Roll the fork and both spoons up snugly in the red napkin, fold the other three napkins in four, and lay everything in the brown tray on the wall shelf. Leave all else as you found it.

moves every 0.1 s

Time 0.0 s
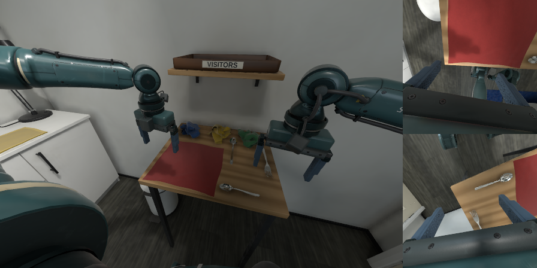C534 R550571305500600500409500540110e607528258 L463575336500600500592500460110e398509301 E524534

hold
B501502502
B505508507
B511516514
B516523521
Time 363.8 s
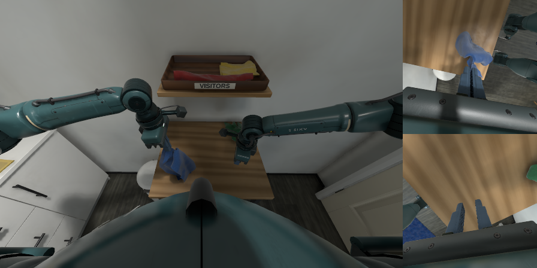C548 R537627321500600508529492596022e601541293 L468599316514599503499503400002e389549289 E500548

L473519502500500494500
L471521503500500493500
L469522503500500493500
L469521503501500493500
L475516502501500494500
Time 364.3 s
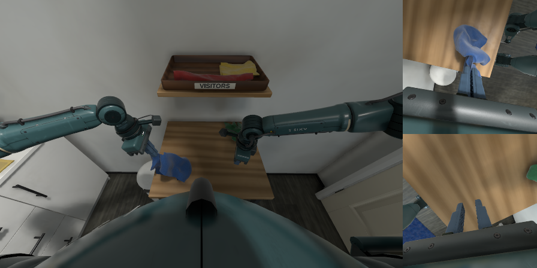C548 R537627321500600508529492596022e601541293 L453610318526596503499503400002e376552273 E500548

L482511502500500496500
L491505501500500498500
hold
hold
hold
hold
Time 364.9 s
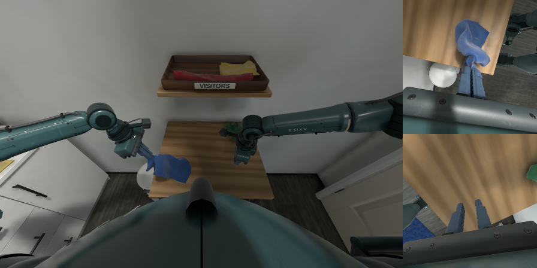C548 R537627321500600508529492596022e601541293 L448612318530595503499504400002e373552268 E500548

hold
hold
R486501497500496500500
R471503494499491500500
R460504492498487499500
R457505491498485499500
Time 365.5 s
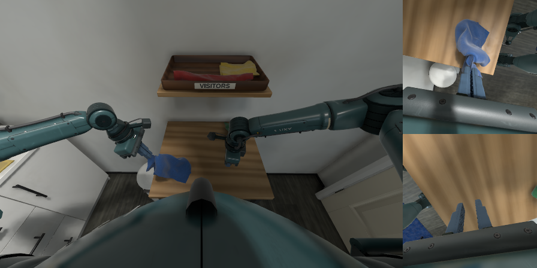C548 R525628319500600506515494599022e593542298 L448612318530595503499504400002e373552268 E500548

R453506489498484499500
R453506489498484499500e458507516
R456507490498485500500e459505513
R459508491499485500500 L500501500
R462510491499486500500
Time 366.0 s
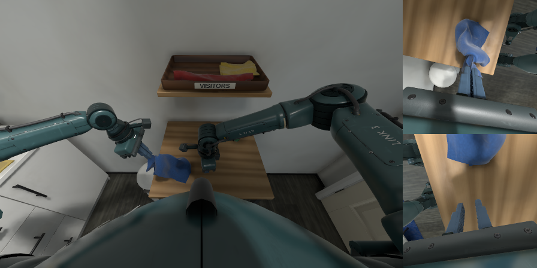C548 R502632314500600503487497599022e571546306 L448613318530595503499504400002e373552268 E500548

R463512491499486500500
R465517491498486500500
R465519491498486500500
R468520492499486500500
R472518493499488500500
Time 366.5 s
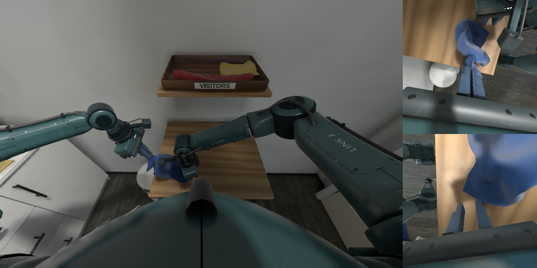C548 R484641310500600500462500593022e553554307 L448613318530595503499504400002e373552269 E500548

R479514495499491501500
R486509496500494501500
R494504498
hold
R500500500500500500500
hold
R500500501
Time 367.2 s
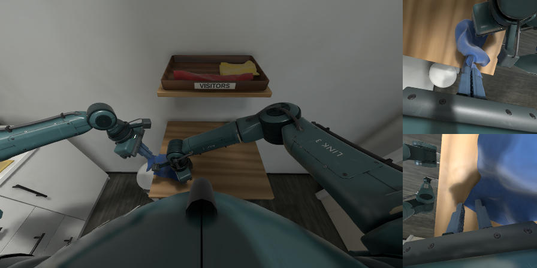C548 R479645309500600500455500590022e546557305 L448613318530595503499504400002e373552269 E500548

R500504503
R500507504
R501508503
R501507501
R500506500
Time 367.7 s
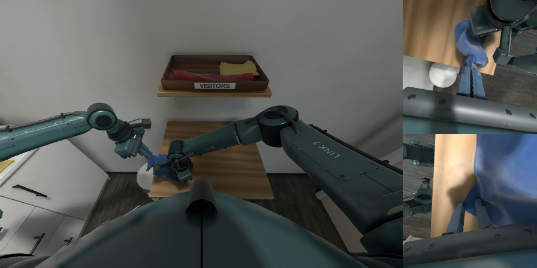C548 R479648310500600500456500590022e546559305 L448613318530595503499504400002e373552268 E500548

R499505500
hold
hold
R501502500500500500495
hold
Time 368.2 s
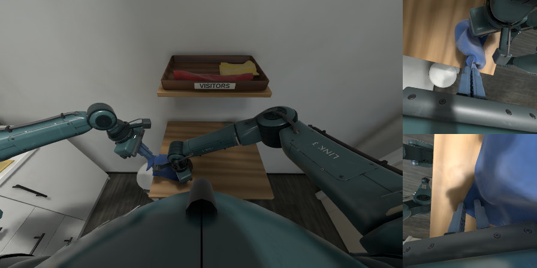C548 R479648310499600500455499590017e545560305 L448613318530595503499504400002e373552269 E500548

hold
hold
R501502499499500499494
hold
hold
hold
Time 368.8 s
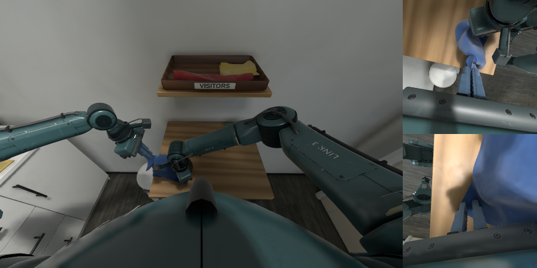C548 R479648310500600500455500590012e545560305 L448613318530595503499504400002e373552269 E500548

R501502500500500500497
hold
hold
hold
R501502500499500500497
hold
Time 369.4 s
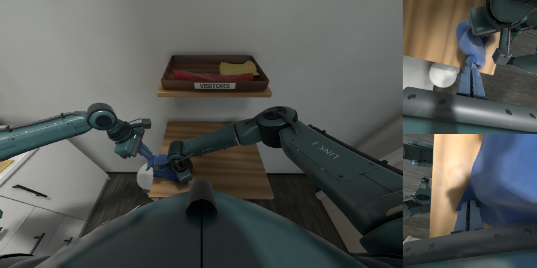C548 R479648310499600500455499589000e545560305 L448613318530595503499504400002e373552269 E500548

hold
hold
hold
hold
R501498499500500500500
R501494498501500500510
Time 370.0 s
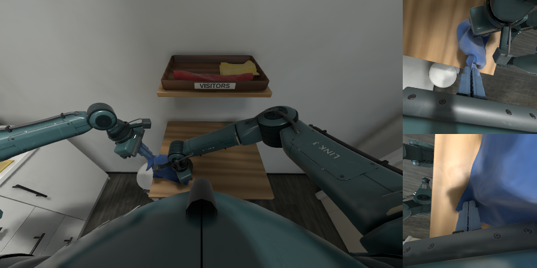C548 R479648310499600500455499589000e546560305 L448613318530595503499504400002e373552268 E500548

R502493499
R502495499501501500517
R502498499
R502499499500500500510
R502499499
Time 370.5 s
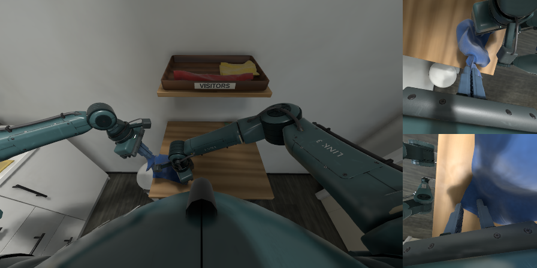C548 R480646309499600502456498590028e547558305 L448613318530595503499504400002e373552268 E500548

hold
hold
hold
hold
R500502500
R500505500
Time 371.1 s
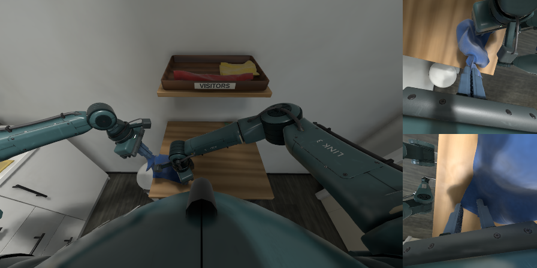C548 R480646309499600501456498590028e547558305 L448613318530595503499504400002e373552268 E500548

R500507500
R500507500
R500505499
R500504499
hold
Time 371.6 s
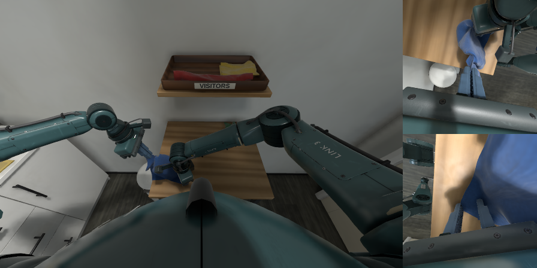C548 R480648309499600502456498590028e547559305 L448613318530595503499504400002e373552269 E500548

hold
hold
R500503499499500500495
hold
hold
R501503499
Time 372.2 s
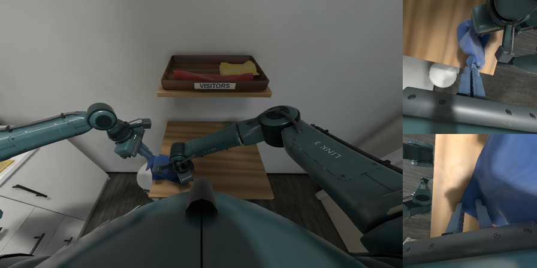C548 R480648310499600502456498590024e547559305 L448613318530595503499504400002e373552269 E500548

R501503499499500499495
hold
hold
hold
R501503499500500500495
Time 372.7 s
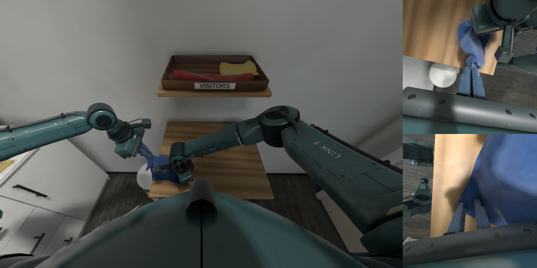C548 R480648310499600502456498590015e547559305 L448613318530595503499504400002e373552269 E500548

hold
hold
hold
hold
hold
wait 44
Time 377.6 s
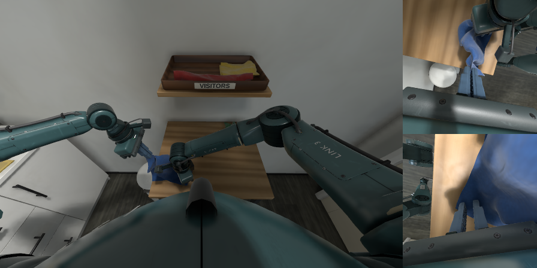C548 R480648310498600502456497590014e547559305 L448613318530595503499504400002e373552269 E500548

R501503498499500499495
hold
R501503499
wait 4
R501503499499500500503
R501503499499500500503
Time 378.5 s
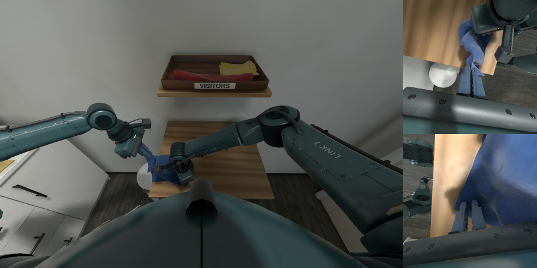C548 R480648310499600502456498590012e547559305 L448613318530595503499504400002e373552269 E500548

R501503500500500500495
hold
R501503499
R501503498499500499497
hold
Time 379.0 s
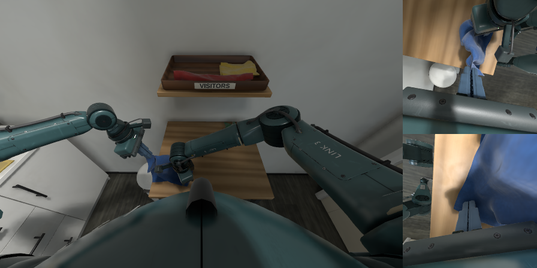C548 R480648310499600502456498590000e547559305 L448613318530595503499504400002e373552269 E500548

hold
R501503499
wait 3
R501498498
R502494498500500500509
R501494498500500500500
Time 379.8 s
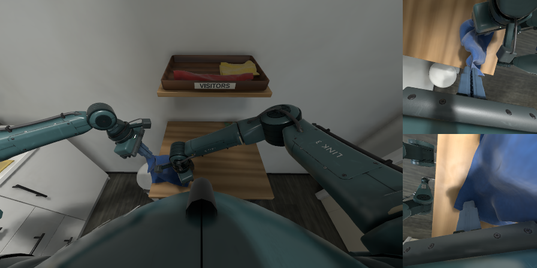C548 R480647309499600502456498590003e547559305 L448613318530595503499504400002e373552268 E500548

R501496497500500500517
R501498496
R502498496500500500509
R502499497
R501500498
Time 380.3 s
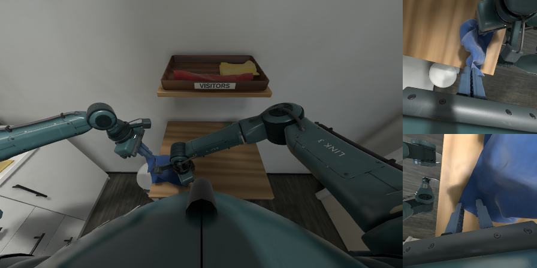C548 R481646307499600502456498590025e548558306 L448613318530595503499504400002e373552268 E500548

R500500498
hold
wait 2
R500502500
R500504499
R501506498
